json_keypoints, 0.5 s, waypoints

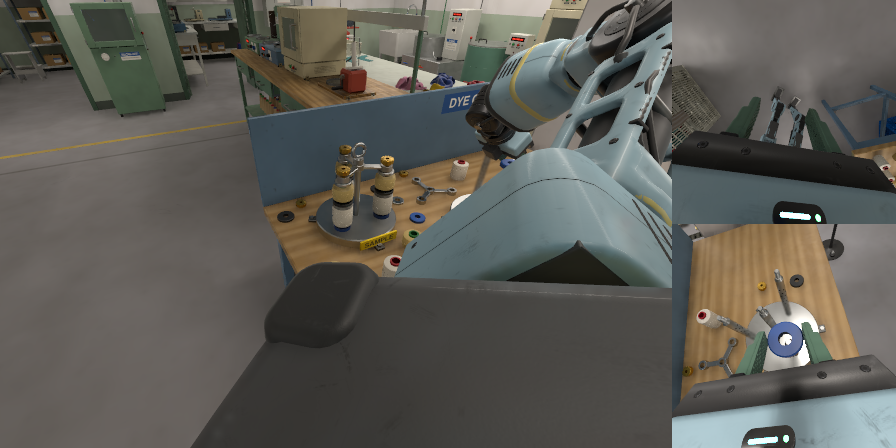R 1 -889 244, -45 -55 -70, -78 63 0, 48. L 397 253 317, 0 1 -100, 31 -95 -1, 64. Base. Head -66 38. Camera 123 -79 577, 32 -72 -61, -91 -41 0
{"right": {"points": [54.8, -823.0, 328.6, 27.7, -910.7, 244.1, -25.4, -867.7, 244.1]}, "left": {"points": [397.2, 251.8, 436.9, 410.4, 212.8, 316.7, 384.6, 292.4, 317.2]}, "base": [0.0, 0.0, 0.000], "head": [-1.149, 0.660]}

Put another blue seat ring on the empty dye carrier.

{"right": {"points": [53.7, -820.9, 202.3, 22.5, -905.2, 117.5, -23.1, -868.3, 117.8]}, "left": {"points": [397.6, 252.2, 436.8, 410.6, 213.1, 316.5, 384.9, 292.7, 317.0]}}
